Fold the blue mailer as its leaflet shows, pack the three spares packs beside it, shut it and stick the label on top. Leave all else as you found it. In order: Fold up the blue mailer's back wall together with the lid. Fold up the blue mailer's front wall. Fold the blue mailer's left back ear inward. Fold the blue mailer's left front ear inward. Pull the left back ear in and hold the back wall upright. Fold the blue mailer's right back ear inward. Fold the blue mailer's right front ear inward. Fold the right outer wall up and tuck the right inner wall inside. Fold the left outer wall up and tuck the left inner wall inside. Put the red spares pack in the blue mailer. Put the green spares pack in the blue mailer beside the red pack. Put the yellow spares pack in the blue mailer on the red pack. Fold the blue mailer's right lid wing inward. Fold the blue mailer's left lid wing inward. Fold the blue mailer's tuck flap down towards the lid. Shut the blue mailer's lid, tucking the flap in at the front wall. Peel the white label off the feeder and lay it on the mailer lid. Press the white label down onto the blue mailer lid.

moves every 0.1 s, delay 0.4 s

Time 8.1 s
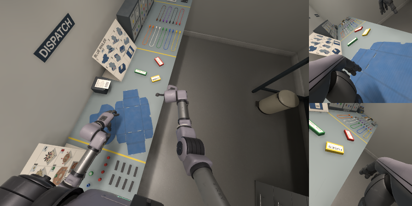C570 R526710346500600500529500596096t515488623i526605624m505606625r484606622l460602603e535632247 L429703291500600500471500404096t515512623i526395624m505394625r484394622l460398603e401641190

hold
Lm500502500
Lm500519499r501511501l500502501
Lm500544485r504542494l505524507
Lm500556462r505563467l511553495
Li500501500m500542456r504552447l512561467
Lm500519468r501524456l507540453
Lr500505478l502512465
Li500499500m500501493r500501493l499499484
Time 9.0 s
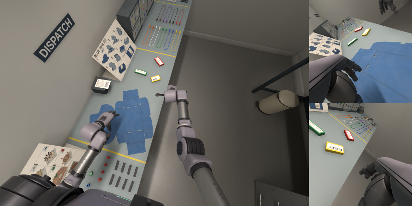C570 R526710346500600500529500596096t515488623i526605624m505606625r484606622l460602603e535632247 L429703291500600500471500404081t515512623i526395624m505438610r488436615l466424610e401641190

Lm500500495r500500495l500499494
Rt500499500i500502499 Lr500499496
Rt500492497i501510495m500506497r500503499l500501500 Ll500500498
Rt500483491i502518489m500511493r499511494l499506496
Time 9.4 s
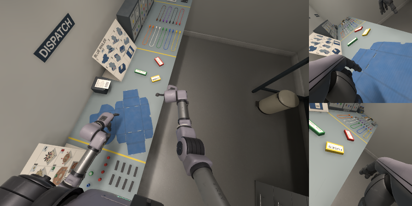C570 R526710346500600500529500596096t515488623i526605624m505606625r484606622l460602603e535632247 L429703291500600500471500404071t515512623i526395624m505457578r489461570l473463563e401641190

Rt500479488i503525482m500519487r498520487l497513490
Rt500482487i502519484m500519486r498521484l495520482
Rt500489491r499513489
Ri501504495m500509492r499506494
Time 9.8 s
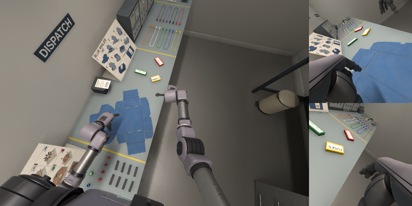C570 R526710346500600500529500596096t515476618i527617619m505614621r483613619l460604602e535632247 L429703291500600500471500404072t515512623i526395625m505456574r489460566l473462560e401641190

Rr499505495
Ri500501499l499503496
R501500500l499503496
R506500502503502499500
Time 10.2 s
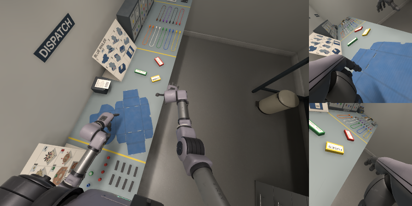C570 R526710346500600500529500596096t515463608i529631606m505630608r481629605l456620588e535632247 L429703291500600500471500404072t515512623i526395625m505456574r489460566l473462560e401641190

R514499505507504498500l499503496
R521499508512505496500l499503496
R529496511517506495500l499503496
R533492511521506495500l499503496
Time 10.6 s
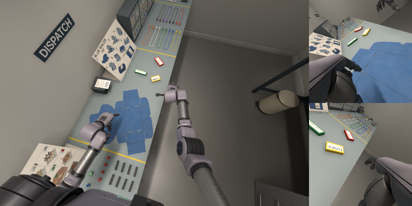C570 R527710346501600502530498596096t515463608i529632604m505633606r481633601l456621586e535632246 L429703291500600500471500404072t515512623i526395625m505456574r489460566l473462560e401641190

R537488508525504494500
R535484504528500494500
R530479500529496495500
R522475494528490496500
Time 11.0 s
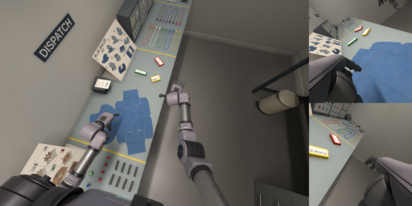C570 R539708351508597525537474589096t515463608i529632604m505633606r481634601l455625582e537636241 L429703291500600500471500404072t515512623i526395625m505456574r489460566l473462560e401641190

R512475485525484497500e506518465
R502480474521478497500e505518462
R492488463513473498500e505517460
R487498454504470499500
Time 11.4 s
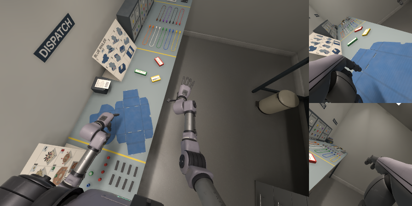C570 R552697353510575565526435571096t515463608i529632605m505633606r481634601l455626581e540644230 L429703291500600500471500404072t515512623i526395625m505456574r489460566l473462560e401641190

R485507445496470499500
R487517438488471499500
R491524431480474498500
R499526430475479497500
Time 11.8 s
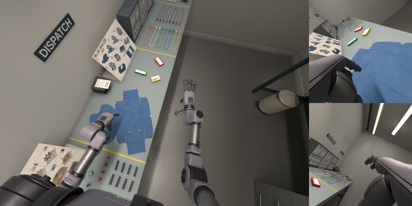C570 R548693339487564576501424565096t515463608i529632605m505633606r481634601l455626581e542651213 L429703291500600500471500404072t515512623i526395625m505456574r489460566l473462560e401641190

R506526428471484496500
R511522432471490496500
R514518437472494495500
R515513446475497494500
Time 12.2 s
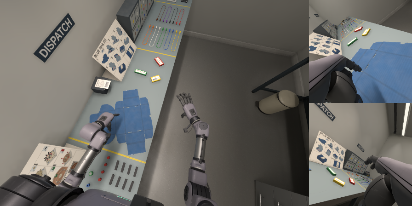C570 R544702310465581547472443577096t515463608i529632605m505633606r481634601l455626581e544654196 L429703291500600500471500404072t515512623i526395625m505456574r489460566l473462560e401641190

R515508456479499494500
R512504468484500496500
R508502480490500497500
R504501491
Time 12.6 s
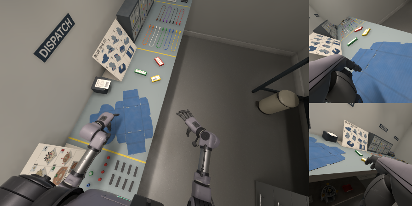C570 R550711282469595508461479589096t515463608i529632605m505633606r481634601l455626581e546655184 L429703291500600500471500404072t515512623i526395625m505456574r489460566l473462560e401641190

hold
R500500500499500500500
hold
Li500501500
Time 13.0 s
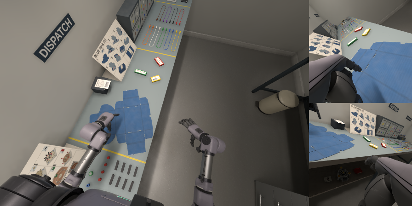C570 R553712271473596493460495592096t515463608i529632605m505633606r481634601l455626581e546654181 L429703291500600500471500404072t515512623i526395625m505456574r489460566l473462560e401641190

L511501507499503500500t500497501i500504501
L530502518497507500500t500493501i499507501
L544502526496509499500t500490501i499509501
L548502528496510499500t500489500i499510500
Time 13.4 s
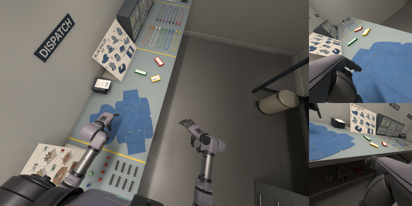C570 R553712271473596492460496592096t515463608i529632605m505633606r481634601l455626581e546654181 L429703291500600500471500404071t515512623i526395625m505456574r489460566l473462560e401641190

L545502527496511499500t500490498i499510497
L545502527496511499500t500489493i499510492
L545502526495510499500t500489489i499510489
L547502527495510499500t500490486i499510487
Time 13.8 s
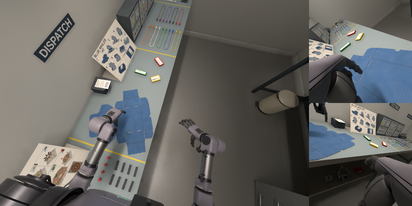C570 R553712271473596492460496592096t515463608i529632605m505633606r481634601l455626581e546654181 L444704300500600495460496408056t515502624i525406626m505456574r489460566l473462560e420651201

L534501520497508500500t500494497i500503500
L515500509t500489499i499510498m500500497r500500498l500500498
Lt500499498i500501497m500500501r500499500l500500499
Lt500497498i500503498m500500499r500500499
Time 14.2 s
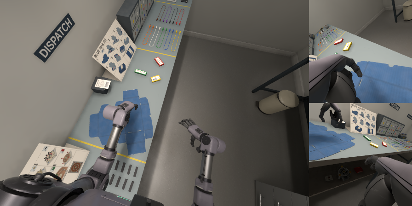C570 R553712271473596493460496592096t515463608i529632605m505633606r481634601l455626581e546654181 L464705311500599488446490416034t515488614i524420614m505456574r489460566l473462560e439655218

Lt500507499i501493500m500500502r500500501l500500501
Lt500502498i500498498
Lt501495499i500505497m500500499r500500499l500500499 B501499502
Lt500500498i500500498m500500501r500500501l500500501 B502497507
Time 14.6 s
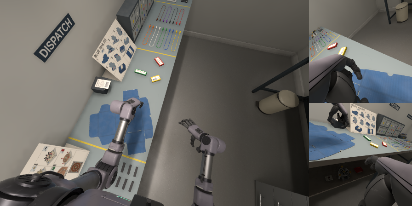C570 R553712271473596492460496592096t515463608i529632605m505633606r481634601l455626581e546654181 L468705313499599487444489418026t515482611i523425612m505457574r489460565l473462559e443654221

Lt500498500i500502500m500500499r500500501l500500501 B504495513
Lt499503498i500497499m500500501r500500501l500500501 B506492520
B509489527
B511486534
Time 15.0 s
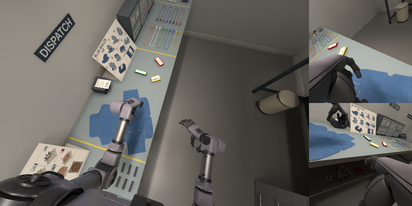C570 R553712272473596492460496591096t515463608i529632605m505633606r481634601l455626581e547654181 L467705313500599487444489418025t516481610i523426610m505456574r489460565l473462559e443654221

B513484540
B515482546
B518480552
B519478557
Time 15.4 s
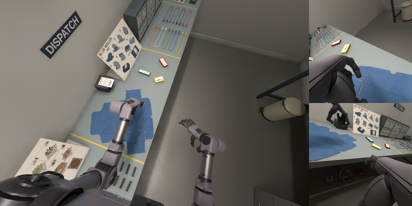C569 R554709278473596492458496590096t515463608i529632605m505633606r481634601l455626581e549651187 L467702317500599487446489416029t515484608i524423609m505456574r489460566l473462560e445651224

B521476563
B523474568
B524473571
B526471576
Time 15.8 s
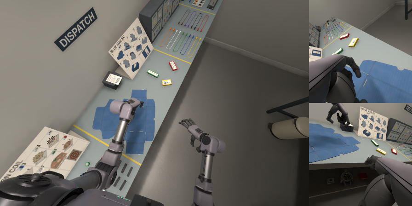C569 R555709279474596491454496589096t515463608i529632605m505633606r481634601l455626581e552651187 L466701315501599488449490414030t515484608i524423609m505456575r489460566l473462560e447651222

B527470579
B528469580
B528469582
B529468585
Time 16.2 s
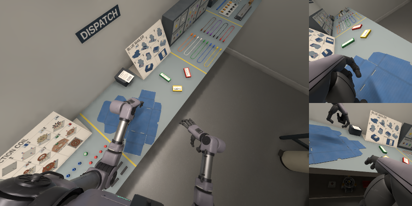C569 R554709279474596491455496589096t515463608i529632605m505633606r481634601l455626581e552651189 L465701316501599487449490415030t515484608i524423609m505456575r489460566l473462560e446651222

B529468586
B530467586
B529468585
B529468584
